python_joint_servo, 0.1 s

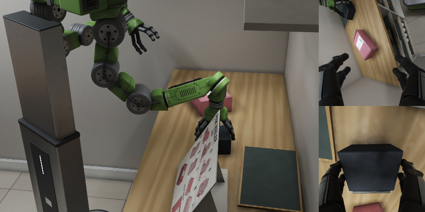R joints 46 -10 42 76 58 -137 -126, 375 -458 923, 8 8 -99, -70 71 0, 126, tips 18 -74 147, 18 74 147, -18 74 147, -18 -74 146. L joints 14 2 75 31 96 -131 -35, 582 134 1115, 13 -70 -70, -6 70 -72, 110, tips 18 63 146, 18 -63 147, -18 -62 146, -18 62 146. Torso joints 819. Base. Camera -886 -1420 1931, 62 62 -48, 70 -71 -3
right.servo_j([0.795, -0.180, 0.740, 1.319, 1.020, -2.396, -2.203])
right.gripper.move(0.126)
right.move_thumb(0.018, -0.074, 0.147)
right.move_index(0.018, 0.074, 0.147)
right.move_middle(-0.018, 0.074, 0.147)
right.move_ring(-0.018, -0.074, 0.146)
left.servo_j([0.239, 0.035, 1.305, 0.538, 1.669, -2.294, -0.613])
left.gripper.move(0.110)
left.move_thumb(0.018, 0.063, 0.146)
left.move_index(0.018, -0.063, 0.147)
left.move_middle(-0.018, -0.062, 0.146)
left.move_ring(-0.018, 0.062, 0.146)
torso.move(0.819)
base.move(0.000, 0.000, 0.000)

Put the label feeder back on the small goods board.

right.servo_j([0.795, -0.178, 0.736, 1.320, 1.016, -2.391, -2.208])
right.move_thumb(0.018, -0.069, 0.147)
right.move_index(0.018, 0.069, 0.147)
right.move_middle(-0.018, 0.069, 0.147)
right.move_ring(-0.018, -0.068, 0.146)
left.gripper.move(0.109)
left.move_index(0.018, -0.062, 0.146)
